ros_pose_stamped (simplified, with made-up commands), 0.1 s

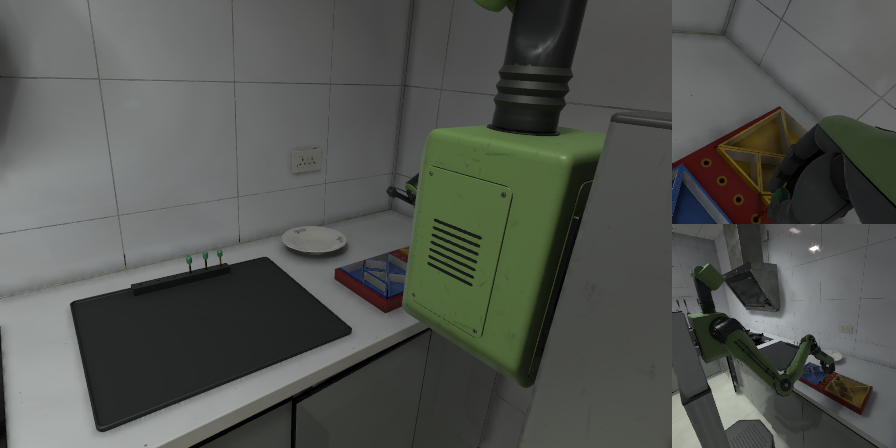R 490 -432 102, 6 -1 -100, 30 -95 3, 6, tips 16 36 124, 24 57 125, 7 57 125, -10 42 56. Base. Camera -168 413 550, 72 -59 -36, -61 -79 6
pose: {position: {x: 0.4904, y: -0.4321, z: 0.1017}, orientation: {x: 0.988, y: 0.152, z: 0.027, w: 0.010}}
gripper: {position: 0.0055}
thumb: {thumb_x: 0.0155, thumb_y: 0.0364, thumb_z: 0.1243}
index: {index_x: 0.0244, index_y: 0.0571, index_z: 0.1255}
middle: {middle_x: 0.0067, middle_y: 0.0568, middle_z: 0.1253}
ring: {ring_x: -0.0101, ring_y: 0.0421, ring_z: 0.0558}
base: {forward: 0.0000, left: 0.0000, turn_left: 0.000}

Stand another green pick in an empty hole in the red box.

pose: {position: {x: 0.4905, y: -0.4323, z: 0.0966}, orientation: {x: 0.988, y: 0.152, z: 0.027, w: 0.010}}
gripper: {position: 0.0000}
thumb: {thumb_x: 0.0162, thumb_y: 0.0461, thumb_z: 0.1212}
index: {index_x: 0.0230, index_y: 0.0514, index_z: 0.1236}
middle: {middle_x: 0.0060, middle_y: 0.0509, middle_z: 0.1226}
ring: {ring_x: -0.0100, ring_y: 0.0421, ring_z: 0.0557}
